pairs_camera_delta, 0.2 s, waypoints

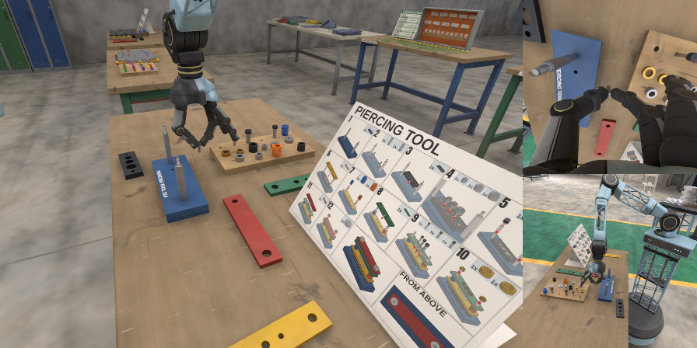R -176 -97 823, 0 84 54, 83 -30 47, 3, tips 0 -15 175, 30 99 175, 0 11 178, -30 99 175. Base. Camera 471, 1 -84 -54

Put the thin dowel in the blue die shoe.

position x=-43 y=+12 z=-14 rotation rx=-0.5 ry=+4.9 rz=+3.5 grip=-3 thumb thumb_x=+0 thumb_y=+8 thumb_z=-4 index index_x=+0 index_y=+0 index_z=+0 middle middle_x=+0 middle_y=-14 middle_z=-6 ring ring_x=+0 ring_y=+0 ring_z=+0
